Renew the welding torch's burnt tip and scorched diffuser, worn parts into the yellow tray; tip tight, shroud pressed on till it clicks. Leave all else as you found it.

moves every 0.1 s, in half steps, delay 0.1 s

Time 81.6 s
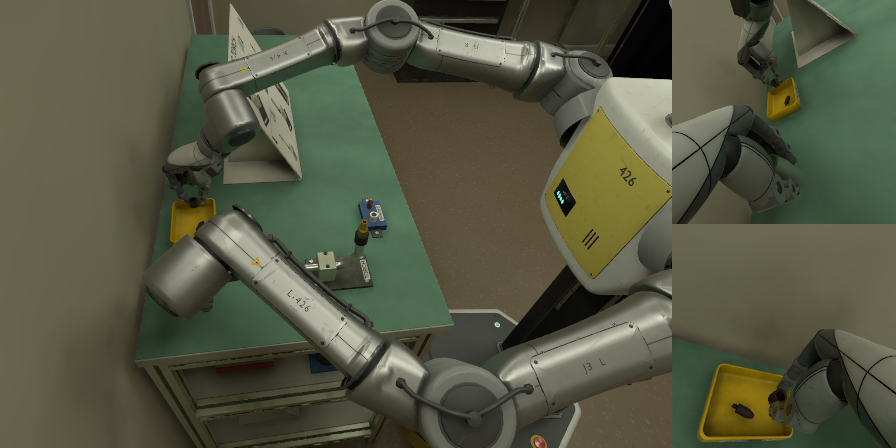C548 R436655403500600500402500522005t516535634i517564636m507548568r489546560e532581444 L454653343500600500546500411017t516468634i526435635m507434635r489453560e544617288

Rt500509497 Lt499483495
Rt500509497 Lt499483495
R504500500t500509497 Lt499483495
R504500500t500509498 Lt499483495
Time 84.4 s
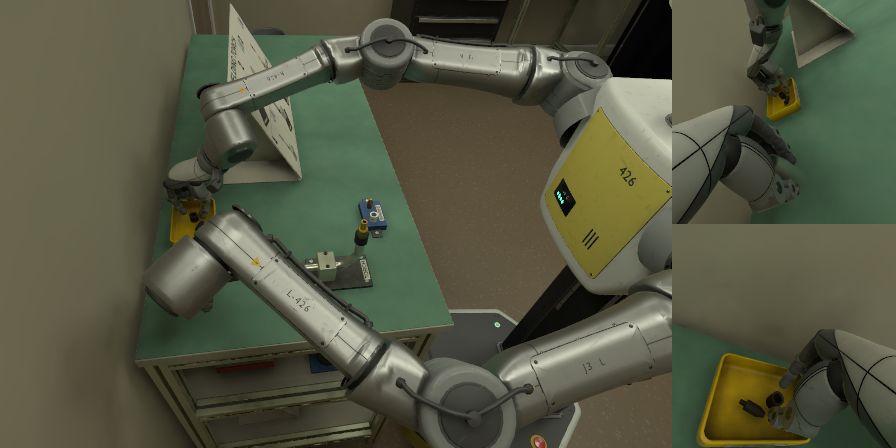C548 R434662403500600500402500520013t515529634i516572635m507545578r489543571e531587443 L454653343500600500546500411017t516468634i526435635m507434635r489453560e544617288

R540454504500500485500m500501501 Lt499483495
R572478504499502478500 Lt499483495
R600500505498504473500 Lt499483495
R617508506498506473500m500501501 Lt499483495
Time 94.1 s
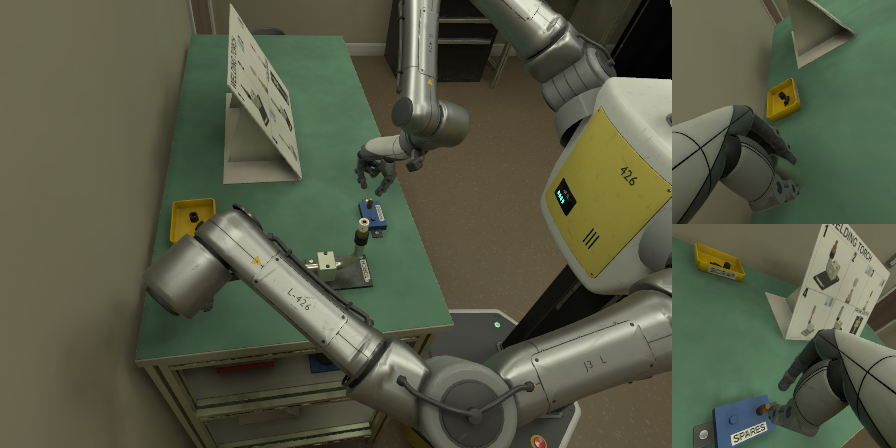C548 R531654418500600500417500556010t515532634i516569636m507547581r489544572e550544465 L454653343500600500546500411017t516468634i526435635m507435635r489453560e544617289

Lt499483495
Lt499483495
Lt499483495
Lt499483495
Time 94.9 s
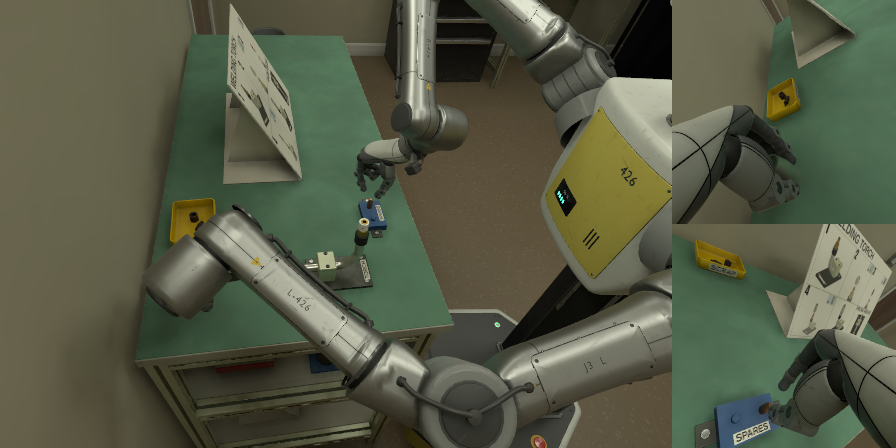C548 R531655418500600500417500556010t515532634i516569636m507547581r489544572e549545465 L454653343500600500546500411017t516468634i526435635m507435635r489453560e544617289

Lt499483495
R503502499 Lt499483495
R504518500 Lt499483495
R507534499t500502500i500496499 Lt499483495
R504540500t501505500i501493499 Lt499483495
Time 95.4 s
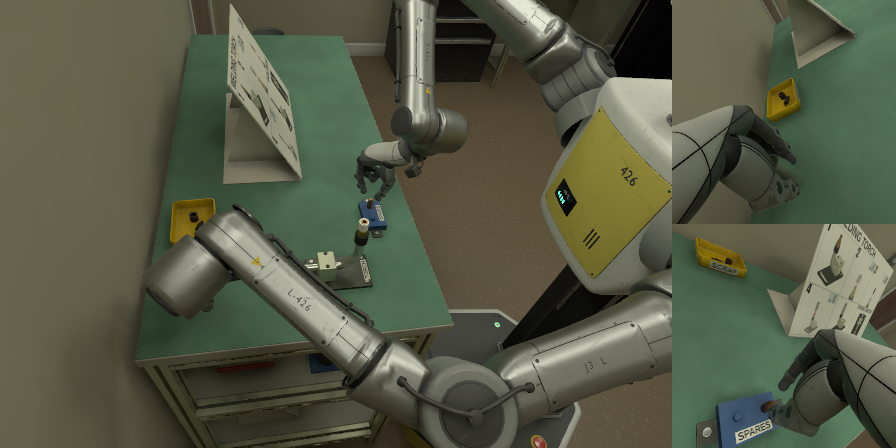C548 R532658418500600500417500556010t516532634i516569636m507547581r489544572e549546464 L454653343500600500546500411017t516468634i526435635m507435635r489453560e544617289

R503536499i501494500 Lt499483495
R503522499t501504500 Lt499483495
Rt500504500i500496500 Lt499483495
Rt500499500i501494500 Lt499483495
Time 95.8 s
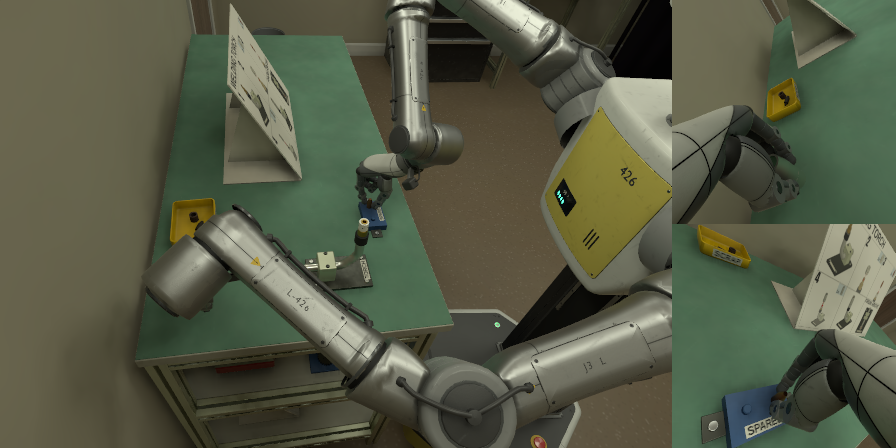C548 R532664417500600500417500556002t516537634i517562636m507547581r489544572e544552461 L454653343500600500546500411017t516468634i526435635m507435635r489453560e544617289

R502498501t500502499i500497499m500500499 Lt499483495
Rt500507498i501493497m500500497r500500497 Lt499483495
Rt501511497i501493497m500500496 Lt499482495
Rt501510497i501492497r500500497 Lt499482495
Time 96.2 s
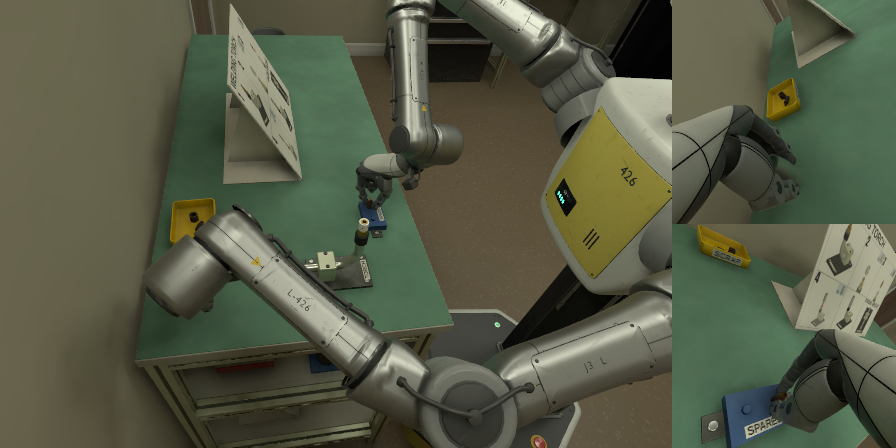C548 R532664418500600500417500556001t516536634i517561635m507547578r489544570e544552461 L454653343500600500546500411017t516468634i526435635m507435635r489453560e544617289

Rt501509497m500500497r500500497 Lt499483495
Rt501509498m500500497r500500497 Lt499483495
Rt500509498m500500497r500500497 Lt499482495
R502488501t500509498m500500497r500500497 Lt499482495
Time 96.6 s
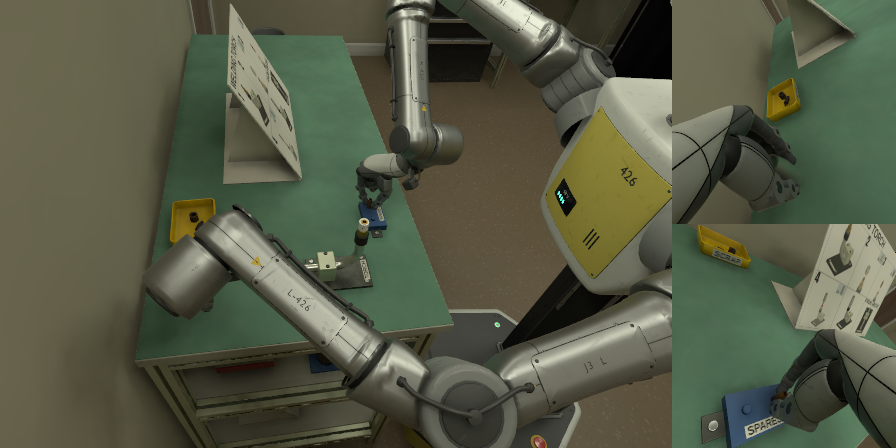C548 R532664418500600500417500556001t516537634i517561635m507547574r489544566e544552461 L454653343500600500546500411017t516468634i526435635m507435635r489453560e544617289

R502470501 Lt499482495
R502450496503496499500t500509497m500500497r500501497 Lt499482494
R502434490505492498500e531450504 Lt499482494
R499422471509482493500t500509497m500500497r500501498 Lt499483494
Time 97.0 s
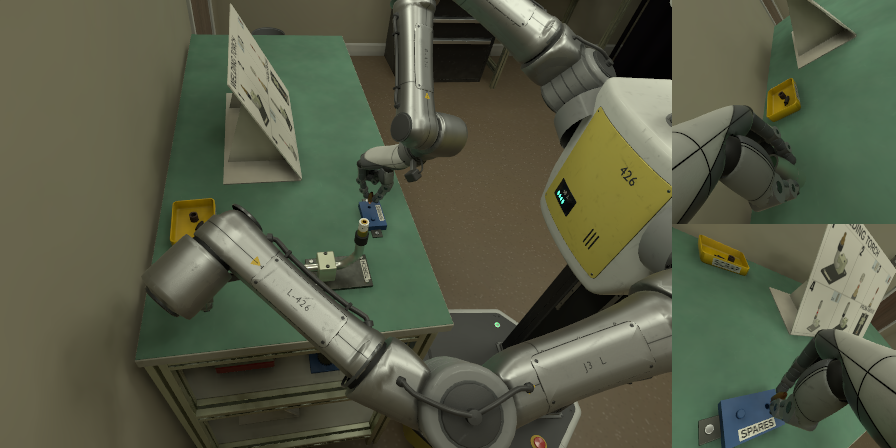C548 R532657417500600501416500555001t516537634i517561635m507547571r489544562e547548463 L454653343500600500546500411017t516468634i526435635m507434635r489453560e544617289

R494412448515470489500 Lt499483495
R489410428515458489500t500508498m500501498r500501499 Lt499483495
R486416414511454489500 Lt499483495
R484424409501454492500t500509497m500501499r499502499 Lt499483495
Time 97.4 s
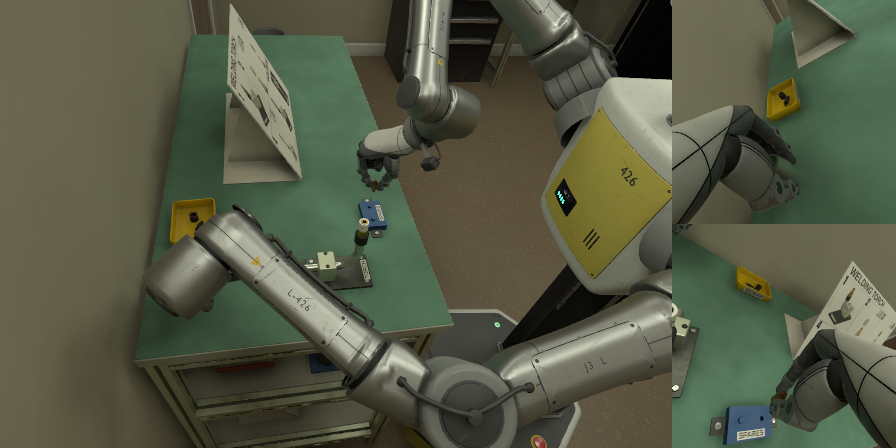C548 R530637403506599513404502529001t516537634i517561635m507548568r489546561e555533458 L454653343500600500546500411017t516468634i526435635m507434635r489453560e544617289

R481430405495456496500e510480487 Lt499483495
R479436405489458500500e505488489 Lt499483495
R477444401483458504500t500508498e498500490 Lt499483495
R479466411481464505500e490512494 Lt499483495
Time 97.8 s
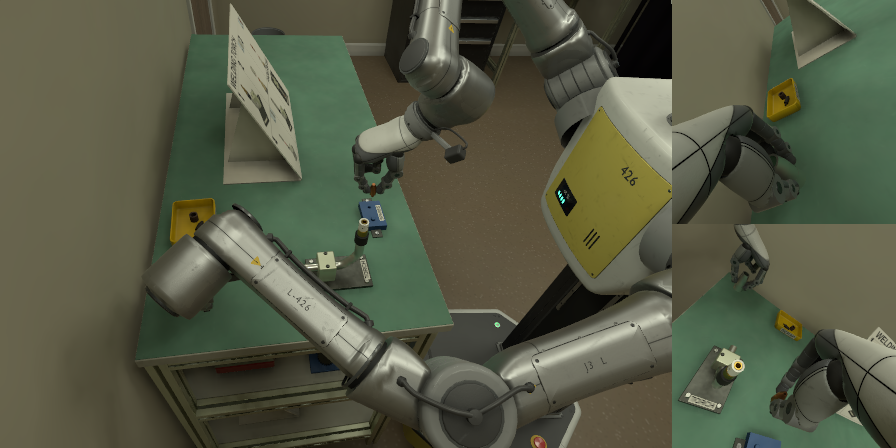C548 R525624383504600509400504498001t516537634i517561635m507549568r488547560e557530455 L454653343500600500546500411017t516468634i526435635m507434635r489453560e544617289

R485496433482476506500t500509498 Lt499483495
R491512459487486505500 Lt499483495
Lt499483495
Lt499483495
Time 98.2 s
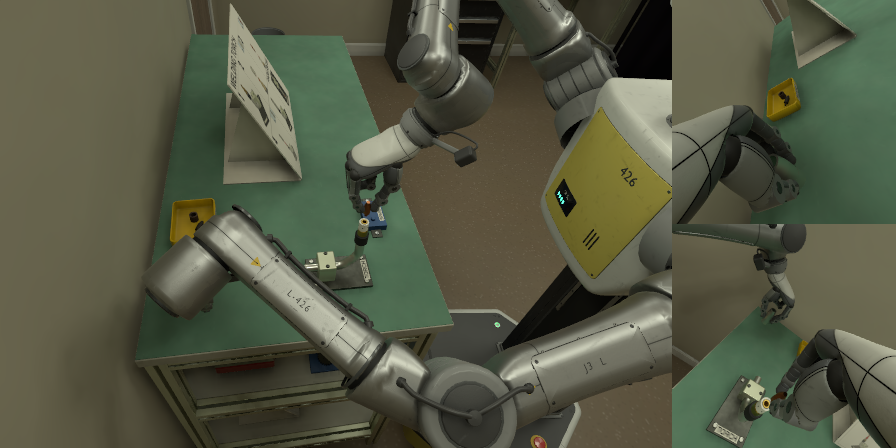C548 R522624372500600501401500486001t516537634i517561635m507549568r488547560e555532453 L454653343500600500546500411017t516468634i526435635m507434635r489453560e544617289

R503500503497500501500t500509497 Lt499483495
Rt500509497 Lt499483495
R502500501t500509497 Lt499483495
Rt500508497 Lt499483495
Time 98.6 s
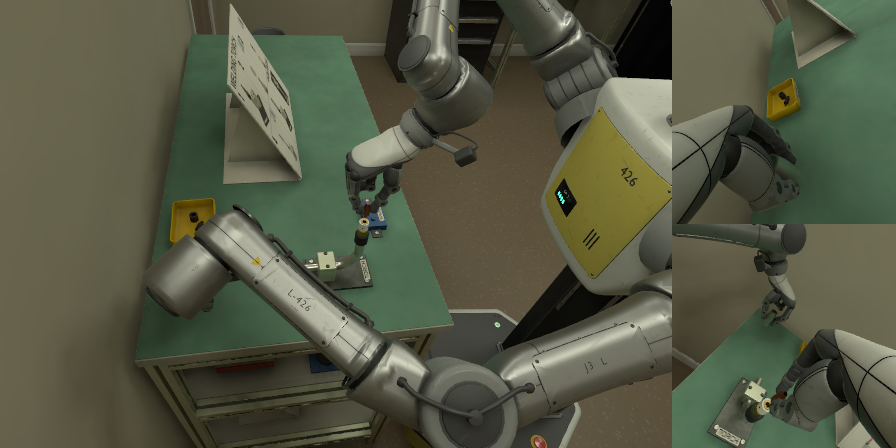C548 R522624373500600500401500486001t516537634i517561635m507549568r488547560e555532453 L454653343500600500546500411017t516468634i526435635m507434635r489453560e544617289

Rt500508498 Lt499483495
R502504501t500509498 Lt499483495
R502510501t500509498 Lt499483495
R502512501t500509497 Lt499483495
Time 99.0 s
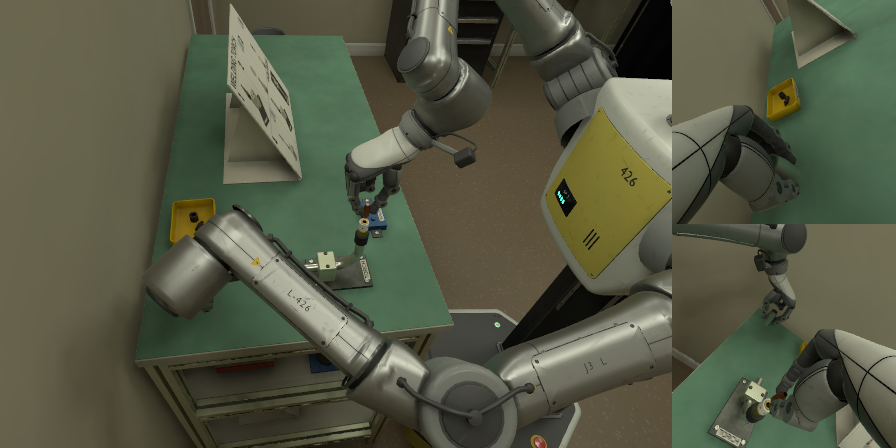C548 R522625373500600500401500486001t516537634i517561635m507549568r488547560e554533453 L454653343500600500546500411017t516468634i526435635m507434635r489453560e544617289

R502512501t500509497 Lt499483495
R504512502t500509497 Lt499483495
R504512502t500508498 Lt499483495
Rt500508498 Lt499483495
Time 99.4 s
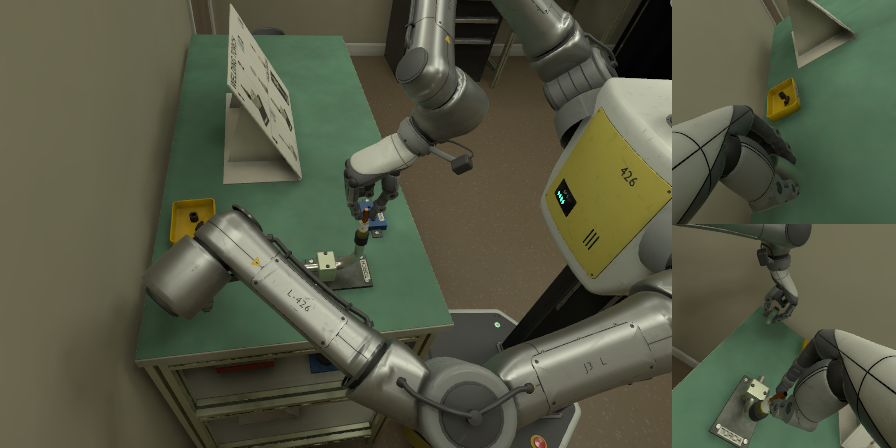C548 R522628373500600500401500486001t516537634i517561635m507549568r488547560e553534452 L454653343500600500546500411017t516468634i526435635m507434635r489453560e544617289

R502502501t500509498 Lt499483495
Rt500509497 Lt499483495
Rt500509498 Lt499483495
R502502501500506500500t500508498 Lt499483495
R504502502500538500500t500508498 Lt499483495
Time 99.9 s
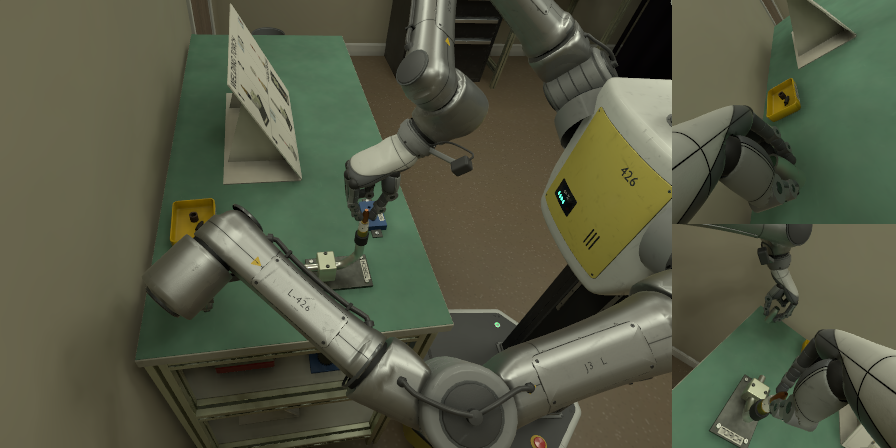C548 R522628373500600500401500487001t516537634i517561635m507549568r488547560e553534451 L454653343500600500546500411017t516468634i526435635m507434635r489453560e544617289

R504500502500574500500t500509497e496490422 Lt499483495
R504500500500592500500t500509497 Lt499483495
R504502500500596500500t500508497 Lt499483495
R504502500500598500500t500508498e492512412 Lt499483495
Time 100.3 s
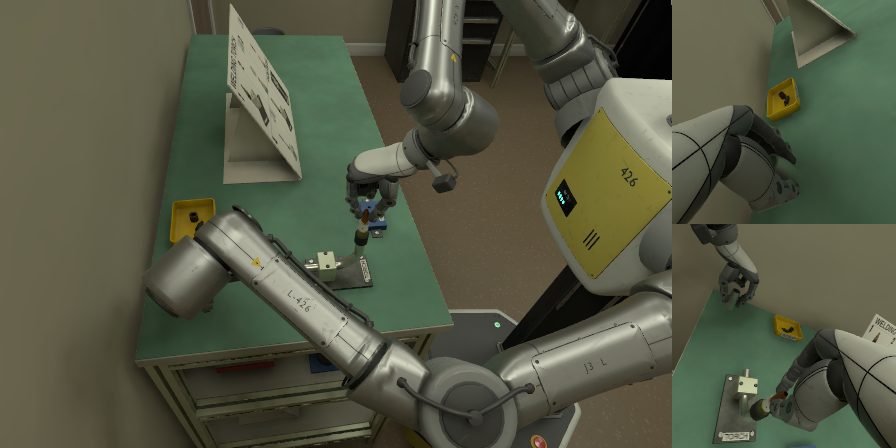C548 R522628373500600499407500537001t516538634i517561635m507549568r488547560e553532440 L454653343500600500546500411017t516468634i526435635m507434635r489453560e544617289

R503500499502598501500t500508498 Lt499483495
R503500499503598499500t500508498 Lt499483495
R503502499501596498500t500509497 Lt499483495
R502500501500596500500t500508497e482536455 Lt499483495
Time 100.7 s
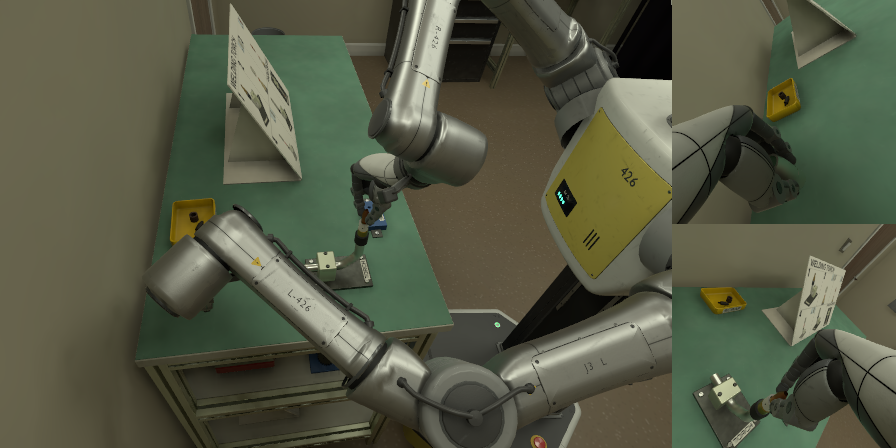C548 R522628373500600500460500592001t516538634i517561635m507549568r488547560e550537422 L454653343500600500546500411017t516468634i526435635m507434635r489453560e544617289

R503500499500596500500t500508498 Lt499483495
R503500499500598500500t500508498 Lt499483495
R500500500500598500500t500507498 Lt499483495
R500500500498596499500t500507498e476540501 Lt499483495
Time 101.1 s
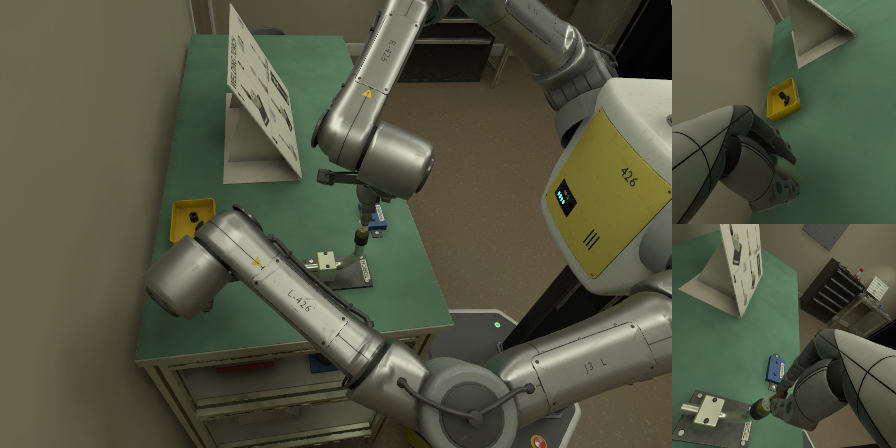C548 R523628373499600500520500598001t517538634i517562636m507549568r488547560e547542418 L454653343500600500546500411017t516468634i526435635m507434635r489453560e544617289

R500500500498596499500t500507498 Lt499483495
R500500500498596499500t500507498 Lt499483495
R500500500498596499500t500507498 Lt499483495
R502500501498596499500t500507498e484518548 Lt499483495
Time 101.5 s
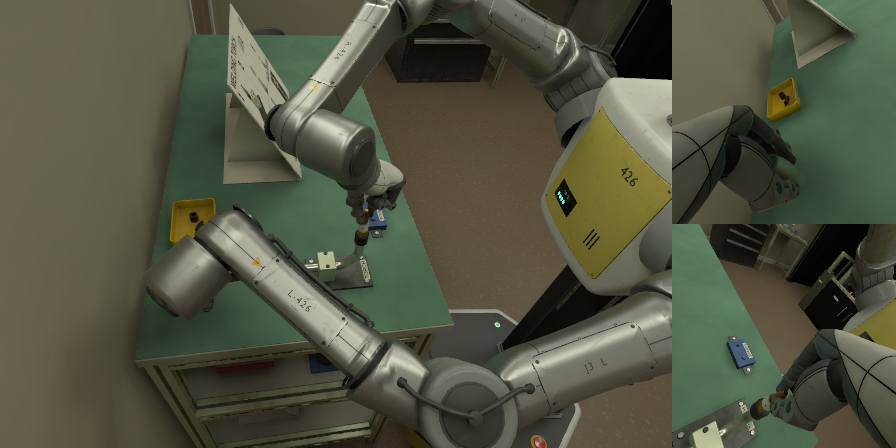C548 R523628372500600500578500563001t517539634i517562636m507549568r488547560e543549421 L454653343500600500546500411017t516468634i526435635m507434635r489453560e544617289

R503500503498592499500t499505499i501492498 Lt499483495
R504500502498562499500t500502499i501498499 Lt499483495
R504500502498528499500t500500499i500501500 Lt499483495
R502500501t500500499 Lt499483495
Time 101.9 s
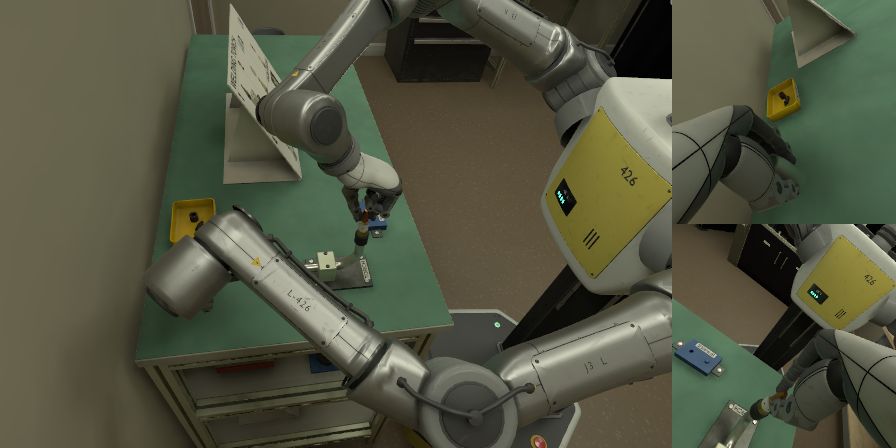C548 R523628373500600500599500515003t516537634i518562635m507549568r488547560e541550432 L454653343500600500546500411017t516468634i526435635m507434635r489453560e544617288

Ri499502500 Lt499483495
Rt500499500 Lt499483495
Rt499498501i499503500 Lt499483495
Rt500497500 Lt499483495
Rt500499500i500503500m500500502r500499502 Lt499483495
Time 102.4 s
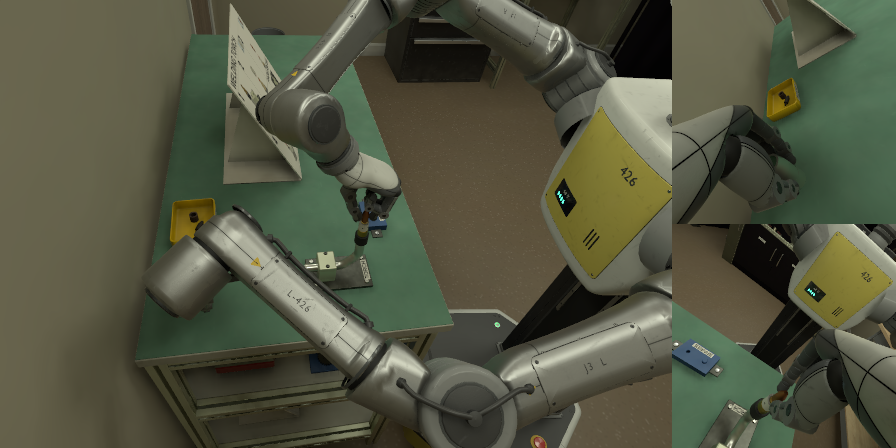C548 R523628373500600500599500514006t516535634i517565636m507549568r488547560e541550432 L454653343500600500546500411017t516468634i526435635m507434635r489453560e544617288

Rm500498504r500499505 Lt499483495
Ri500501500m500498508r500499506 Lt499483495
R503498503m500500505r501499506 Lt499483495
R505498504m500500503r501499505 Lt499483495
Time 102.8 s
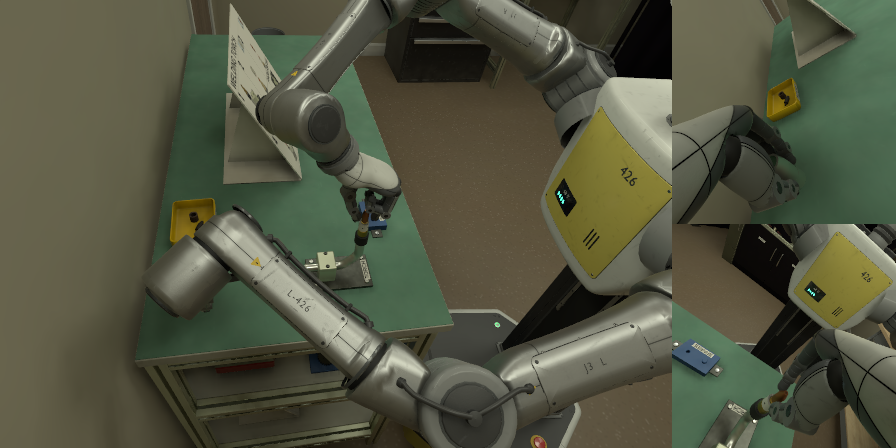C548 R523628373500600500599500514007t516535634i517568636m507547573r488546565e541550432 L454653343500600500546500411017t516468634i526435635m507434635r489453560e544617288

Rm500500502r500498504 Lt499483495
Rt500499501r500498503 Lt499483495
Rm499500502 Lt499483495
Rm499500502r500500501 Lt499483495
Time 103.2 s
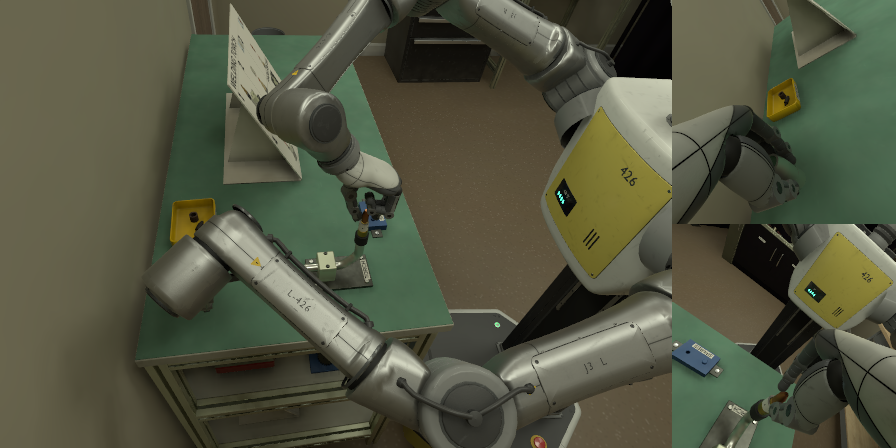C548 R523628373500600500599500514007t516534634i517568636m507547577r489543571e541550432 L454653343500600500546500411017t516468634i526435635m507434635r489453560e544617288

R502498501500476500500m500500502 Lt499483495
R500498500500434500500m500500502 Lt499483495
R498500499500404500500m500500502e506500433 Lt499483495
R501500498502392501500 Lt499483495
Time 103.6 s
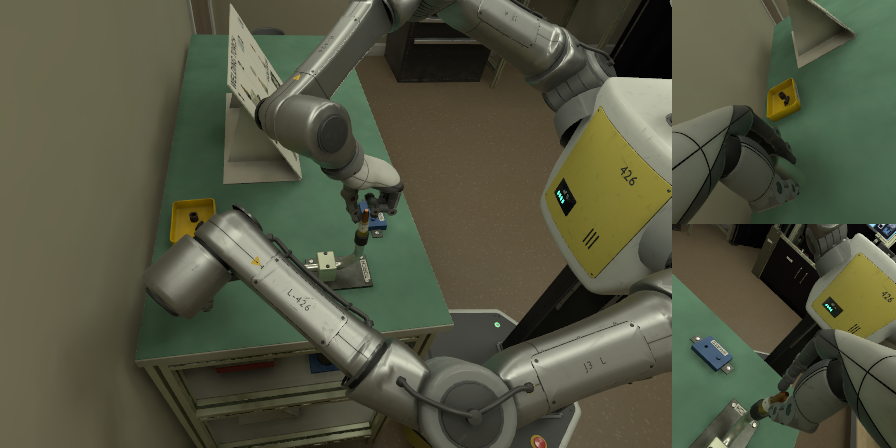C548 R522628373500600499591500542008t516534635i517568636m507547579r489543571e541550429 L454653343500600500546500411017t516468634i526435635m507434635r489453560e544617288

R504498500501390503500 Lt499483495
R504498502501390503500 Lt499483495
R503496503501390503500e523468477 Lt499483495
R503498503502390501500 Lt499483495
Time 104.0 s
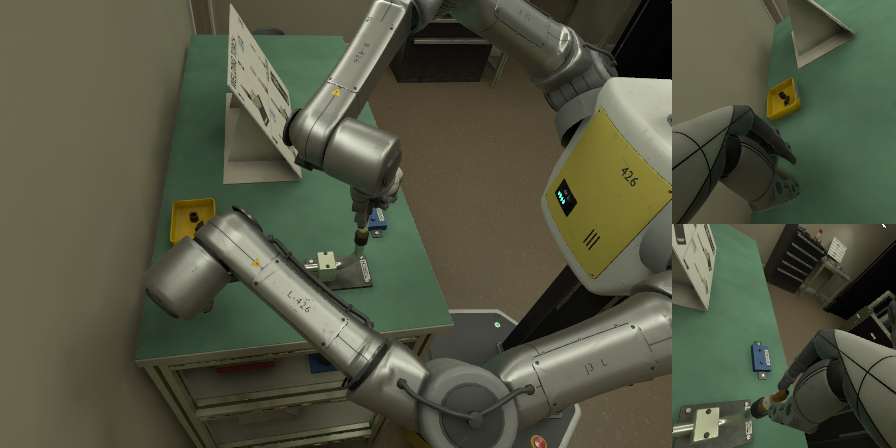C548 R522628373500600499534501594008t516534635i517568636m507547580r489543571e545546420 L454653343500600500546500411017t516468634i526435635m507434635r489453560e544617288

R504496502502390501500 Lt499483495
R504496502501390503500e520462524 Lt499483495
R503496503499392502500 Lt499483495
R503496503499392502500 Lt499483495
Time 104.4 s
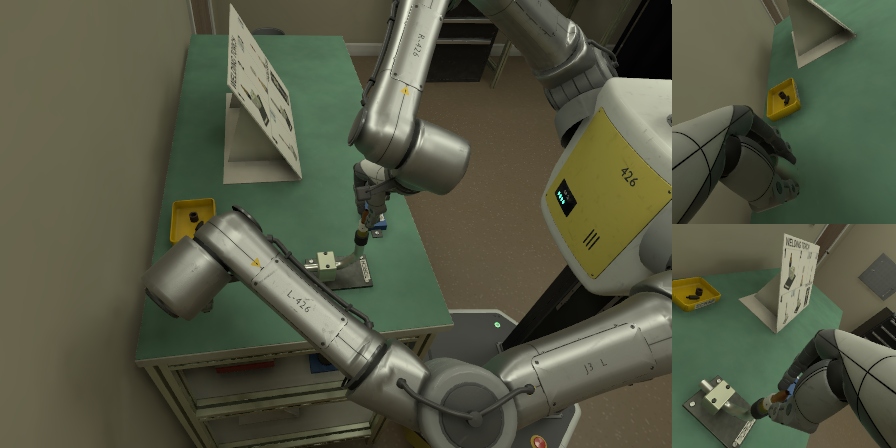C548 R523628373500600500449501586007t516534635i517568636m507547580r489543571e550536424 L454653343500600500546500411017t516468634i526435635m507434635r489453560e544617289

R503498503499390502500e511478567 Lt499483495
R504498502499390502500 Lt499483495
R501496503500390500500t501505500i500496500 Lt499483495
R499496502500392500500t501506500i500494500 Lt499483495
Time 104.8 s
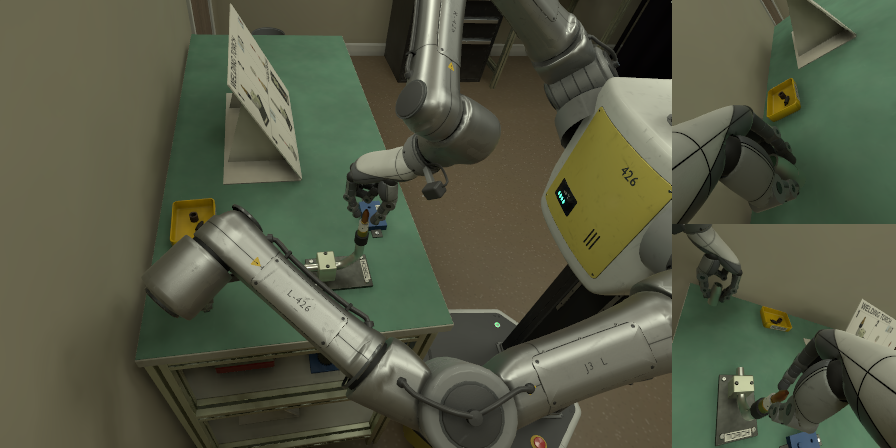C548 R523628373501600500406500534007t516534635i517567636m507547580r489543571e552533435 L454653343500600500546500411017t516468634i526435635m507434635r489453560e544617289

R498498504499414502500t501506500i500494500e501518591 Lt499483495
R500498504497456503500t500501500i501494500 Lt499483495
R501498503497488501500t501505498i501497499 Lt499483495
Rt501510497i501493497m500500498r500500498 Lt499483495
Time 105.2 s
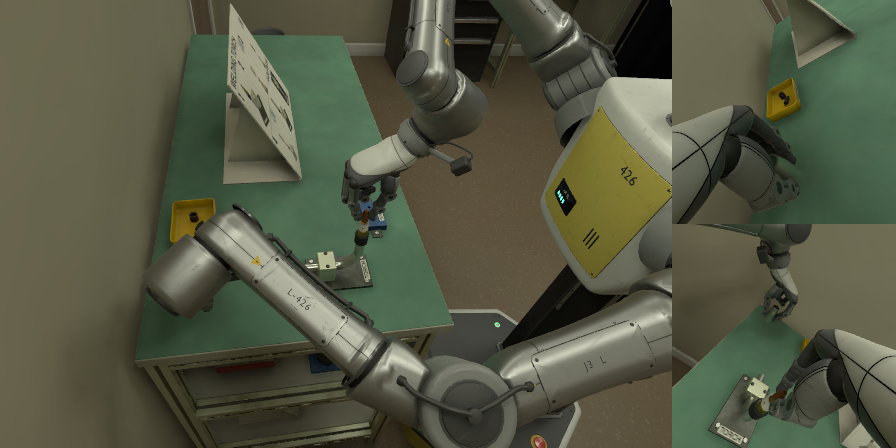C548 R522628373500600500401500486002t516537635i517562636m507547580r489543571e553535452 L454653343500600500546500411017t516468634i526435635m507434635r489453560e544617289

R503500499500526500500t502514496i502490496m500500496r500500497 Lt499483495
R506498500500574500500t502515495i502489496r500500497 Lt499483495
R507498499500610500500t502514495m500500497r500500497e495490387 Lt499483495
R504498495500624500500t501513496m500500497r500500497 Lt499483495
